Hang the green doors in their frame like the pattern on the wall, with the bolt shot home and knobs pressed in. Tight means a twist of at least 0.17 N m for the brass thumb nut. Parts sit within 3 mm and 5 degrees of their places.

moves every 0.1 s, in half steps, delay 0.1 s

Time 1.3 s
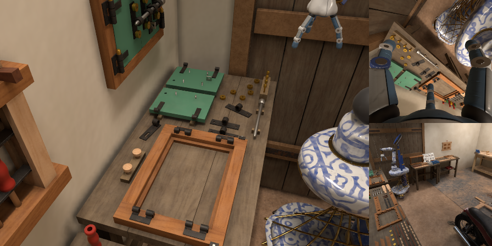C540 R610612497500600500494500400142t500418647i571541647m429541647e659550432

hold
B503499494
B510495480
B519490462
B525487447
B528485440
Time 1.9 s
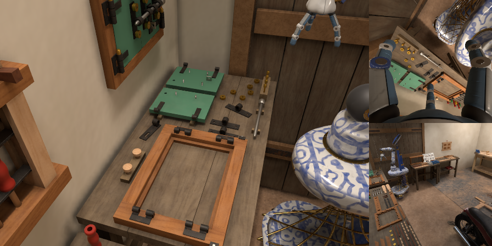C540 R610612503500600500486500401142t500418647i571541647m429541647e655550433

B528485442
B524487451
B516492466
B507497484
hold
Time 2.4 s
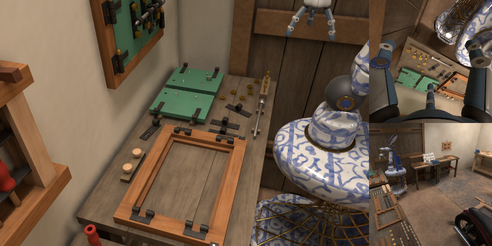C540 R613613516500600500469500405142t500418647i571541647m429541647e644550441

hold
hold
hold
R484486494500516500500t500505500i495497500m505497500
R465474488500534500500t500511500i491495500m509495500
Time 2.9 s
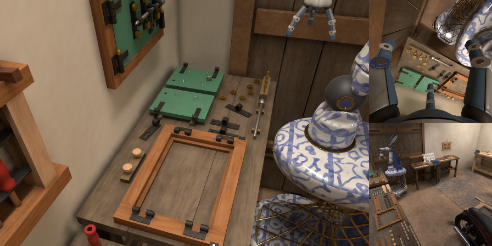C540 R612611515500600500466500406142t500419647i570540647m430540647e643550440

R442478479500554500500t500511500i490494500m510494500
R426492473500570500500t500510499i491495499m509495499
R420500470500578500500t500507500i491495500m509495500
R418500469499580502500t500505500i490495500m510495500
R417500470499580502500t500505500i490494500m510494500
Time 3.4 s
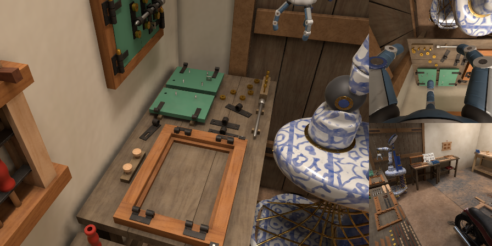C540 R595609509501600501422501438114t500434647i556532647m444532647e638549439

R417500470499580502500t500506500i490494500m510494500
R417500470499580502500t500508500i490494500m510494500
R420500470499582502500t500508500i490494500m510494500
R420500470499580502500t500509500i490494500m510494500
R419502472500580500500t500509500i490494500m510494500
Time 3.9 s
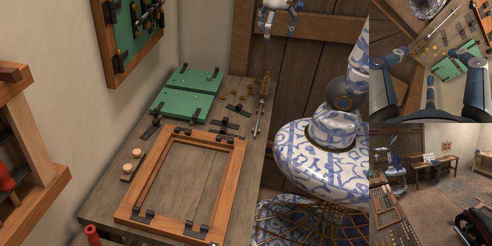C540 R573609502501600500400501507084t500444647i541524647m459523647e628547441

R417512470502580501500t500509500i490494500m511494500
R423530473500574503500t500510500i489494500m511494500
R448564481499552502500t500512500i491495500m506497500
R474594491499528502500t500512500i495497500m505497500
R491610495500512503500t500512500i497498500m503498500
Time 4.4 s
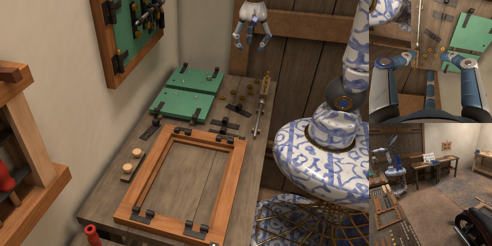C540 R555619495501600500422501562052t500460647i526515647m473516647e618547445

R500614497t500504499i493496498m507496498
R503614500t500515495i479488490m522487490
R502612501t500504500i501500500m500499500
R503612500t500509498i493496497m508496497
R503610500t500497502i511506504m489506504
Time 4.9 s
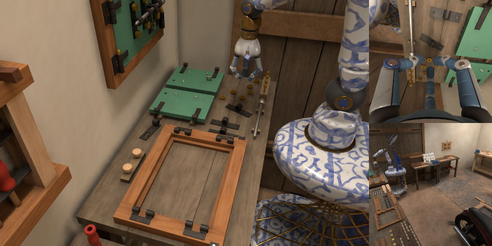C540 R554649495500600500424500565025t500475645i516509643m484509643e611548449

R503596500i507504503
R500580500t500496502
R500558500
R500536500
R500516500
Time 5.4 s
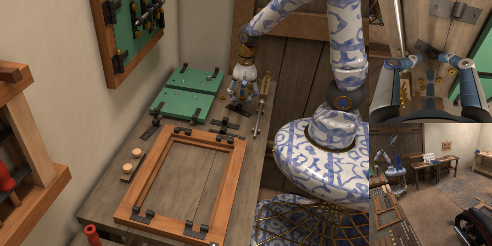C540 R554671495500600500424500565039t500472647i523513647m476513646e598551456

R500504500
hold
hold
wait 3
R500512500
R501526498
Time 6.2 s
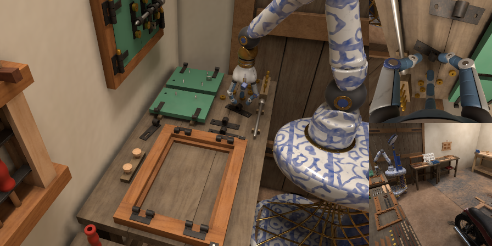C540 R554672495500600500424500565039t500472647i524514647m476513646e597552456

R501532498
R500530497
R500524497
R500518500
hold
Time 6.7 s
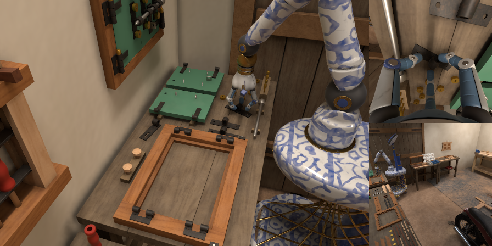C540 R554679494500600500424500565039t500472647i524514647m476513646e592554459

R500502500
hold
hold
Rt500503500i497498500m501499501
Rt500505500i495497500m503498501
Rt500505500m504498500
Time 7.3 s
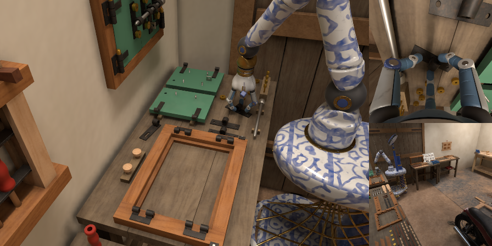C540 R554680494500600500424500565037t500474647i523513647m476513647e591554460

Rt500505500i495497500m505498500
Rt500505500i495497500m505498500
Rt500505500i495497500m505498500
Rt500505500i495497500m505497500
Rt500505500i495497500m505497500
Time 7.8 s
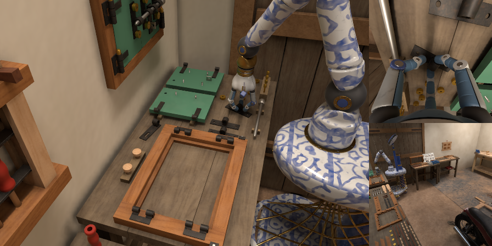C540 R554680495500600500424500565021t500482647i515509647m483510647e591554460

Rt500505500i494497500m505497500
Rt500505500i499500499m505497500
Rt500505500m501500499
Rt500505500
Rt500505500
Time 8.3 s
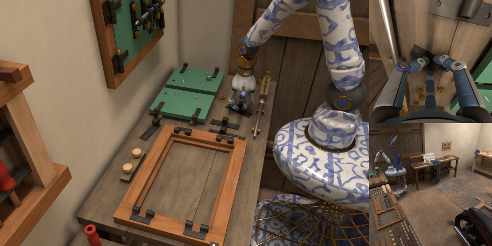C540 R554681495500600500424500565012t500489647i514507647m486508647e591554460

Rt500501499i498499499m502499499
Rt500504497i492495496m508495496
Rt500507495i487492493m513492493
Rt500510494i484491491m516491491
hold
Rm515492492
hold
Ri485492492
R500496500
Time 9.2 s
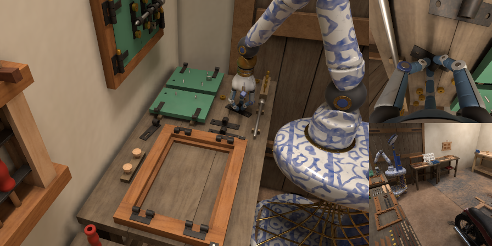C540 R554681495500600500424500565010t500492645i514507647m486507647e591554460

R500472500
R499444502
R489422504500496500500
R472416508500494500500
R440438517500488500500
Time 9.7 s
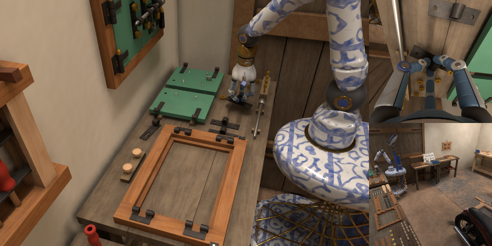C540 R553668495499600500422499563009t500492645i514507647m487507647e598551456

R414470526500482500500
R399492531500478500500
R400498530500478500500
R400500530500478500500
R399502531500478500500
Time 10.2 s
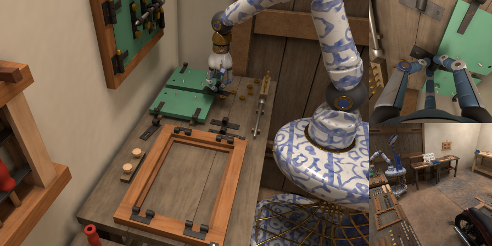C540 R527662503501600500412501547009t500492645i514507647m487507647e583558462

R400502530502478501500
R406502529500480503500
R421510524500484503500
R439520518500488503500
R465524510502492501500
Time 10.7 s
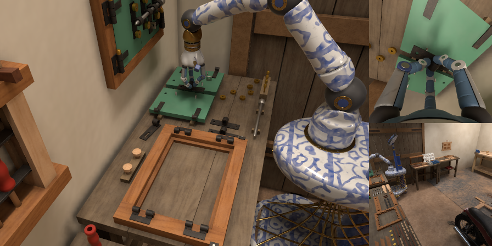C540 R506663510501600499406501533009t500492645i514507647m487507647e570569469

R488522505
R499512502
R500504500
hold
hold
hold
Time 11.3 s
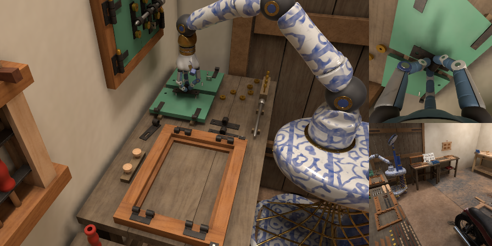C540 R503667511500600500405500531009t500492645i514507647m487507647e566573470

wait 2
R501504496500500506500
R501510493501502508500
R500514494501502508500t500509496i484493491
R498516499
R500516500
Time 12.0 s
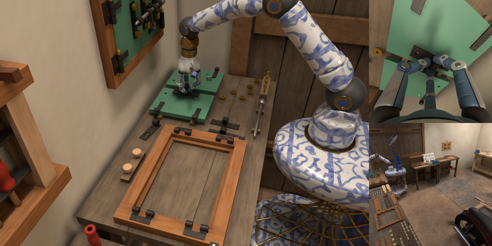C540 R503669509496600500405496532009t500492645i514507647m487507647e567572470

R500514500
R500508500
hold
hold
R500500500t500507497i488494494m512494494
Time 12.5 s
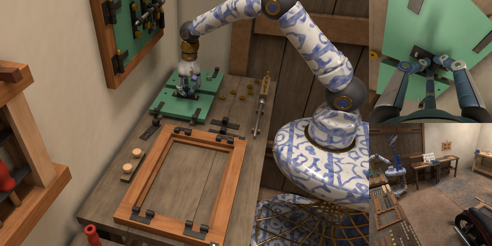C540 R502672509495600500405496532009t500492646i513507647m486507647e567573471

Rt500502499i496498498m504498498
Rt500499500i501500500m499500500
Rt500499500i501501500m499501500
Rt500498500i502501500m498501500
Rt500498500i502501500m497501500
Rt500492500i505503500m495503500
Rt500488500i507504500m493504500
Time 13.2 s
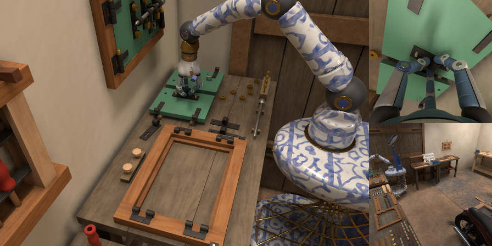C540 R502672509495600500405496532015t500489646i516508647m484509647e567573471

Rt500489500i505503499m495503499
Ri502502499m498501499
hold
Rm501500500
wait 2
R505472504500498500500
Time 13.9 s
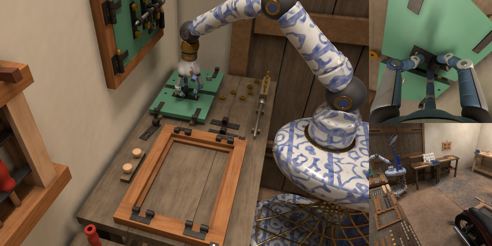C540 R502672509495600500405496532031t500477646i521512646m480511646e567573471

R512446508500496500500
R538442520501488498500
R565454532500478497500
R584472541500472497500
R593490546501470498500
